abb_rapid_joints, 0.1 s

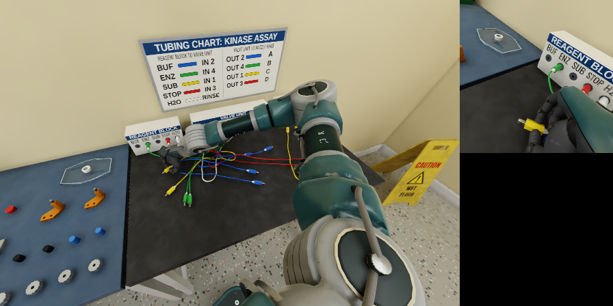R joints 95 58 -116 107 -123 30 -110, 567 -140 19, -1 34 -94, 99 11 3, 1, tips 18 35 106, 19 57 107, 7 44 63, -10 42 56, -22 42 51. Torso joints 659. Base. Head -41 46. Camera 115 -57 531, 53 -45 -72, -65 -76 0
MoveAbsJ [94.6,57.6,-116.0,107.4,-123.2,30.2,-110.2], vmax, fine, tool0;
g_MoveTo 0.8;
Set_thumb [18.1,34.8,105.7];
Set_index [18.6,56.7,107.1];
Set_middle [6.8,44.4,62.6];
Set_ring [-10.3,41.9,56.2];
Set_little [-21.9,41.8,51.0];
Set_torso [659.0];
Set_base [0.0,0.0,0.0];
Set_head [-40.5,46.1];

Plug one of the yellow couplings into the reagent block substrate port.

MoveAbsJ [91.8,57.4,-109.6,113.6,-135.1,45.8,-86.8], vmax, fine, tool0;
g_MoveTo 0.0;
Set_thumb [19.0,45.3,100.2];
Set_index [20.6,45.7,101.6];
Set_middle [6.8,44.3,62.5];
Set_ring [-10.1,42.6,55.5];
Set_little [-21.6,42.2,50.5];
Set_base [0.1,0.0,0.0];
